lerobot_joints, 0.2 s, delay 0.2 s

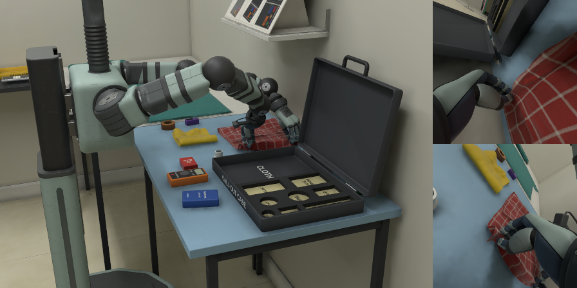R joints 116 20 43 89 11 -30 -92, 524 -32 818, 5 1 -100, 3 100 1, 0, tips 13 36 102, 18 48 105, 3 47 105, -11 44 103. L joints 96 -10 13 25 -25 -41 -51, 682 -40 819, 24 3 -97, -22 98 -3, 0, tips 13 -35 103, 17 -46 105, 4 -45 105, -10 -41 102. Torso joints 613. Base. Camera -75 -1584 1484, 28 89 -37, 95 -31 -2
{"right_j1.pos": 116.3, "right_j2.pos": 20.2, "right_j3.pos": 43.1, "right_j4.pos": 88.9, "right_j5.pos": 10.7, "right_j6.pos": -30.2, "right_j7.pos": -92.5, "right_grip.pos": 0, "right_thumb_x.pos": 13.1, "right_thumb_y.pos": 36.1, "right_thumb_z.pos": 102.2, "right_index_x.pos": 18.4, "right_index_y.pos": 48.4, "right_index_z.pos": 105.0, "right_middle_x.pos": 3.3, "right_middle_y.pos": 47.2, "right_middle_z.pos": 104.7, "right_ring_x.pos": -10.8, "right_ring_y.pos": 44.0, "right_ring_z.pos": 102.6, "left_j1.pos": 96.5, "left_j2.pos": -10.4, "left_j3.pos": 13.4, "left_j4.pos": 25.1, "left_j5.pos": -25.1, "left_j6.pos": -41.4, "left_j7.pos": -51.3, "left_grip.pos": 0, "left_thumb_x.pos": 12.9, "left_thumb_y.pos": -35.0, "left_thumb_z.pos": 102.9, "left_index_x.pos": 17.5, "left_index_y.pos": -46.5, "left_index_z.pos": 104.9, "left_middle_x.pos": 4.0, "left_middle_y.pos": -45.2, "left_middle_z.pos": 104.6, "left_ring_x.pos": -10.4, "left_ring_y.pos": -41.4, "left_ring_z.pos": 101.7, "t1.pos": 612.9, "forward.pos": 0.0, "left.pos": 0.0, "turn_left.pos": 0.0}

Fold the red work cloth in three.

{"right_j1.pos": 119.8, "right_j2.pos": 19.1, "right_j3.pos": 43.9, "right_j4.pos": 90.0, "right_j5.pos": 12.3, "right_j6.pos": -30.4, "right_j7.pos": -90.4, "right_grip.pos": 0, "right_thumb_x.pos": 14.0, "right_thumb_y.pos": 46.1, "right_thumb_z.pos": 98.1, "right_index_x.pos": 17.5, "right_index_y.pos": 39.7, "right_index_z.pos": 101.8, "right_middle_x.pos": 3.5, "right_middle_y.pos": 43.5, "right_middle_z.pos": 102.9, "right_ring_x.pos": -10.6, "right_ring_y.pos": 44.0, "right_ring_z.pos": 102.2, "left_j1.pos": 101.2, "left_j2.pos": -8.4, "left_j3.pos": 13.0, "left_j4.pos": 29.9, "left_j5.pos": -28.4, "left_j6.pos": -40.8, "left_j7.pos": -49.7, "left_grip.pos": 0, "left_thumb_x.pos": 12.9, "left_thumb_y.pos": -38.0, "left_thumb_z.pos": 101.9, "left_index_x.pos": 17.5, "left_index_y.pos": -42.5, "left_index_z.pos": 103.9, "left_middle_x.pos": 3.9, "left_middle_y.pos": -44.3, "left_middle_z.pos": 104.6, "left_ring_x.pos": -10.4, "left_ring_y.pos": -40.4, "left_ring_z.pos": 101.7, "t1.pos": 613.1, "forward.pos": 0.0, "left.pos": 0.0, "turn_left.pos": 0.0}
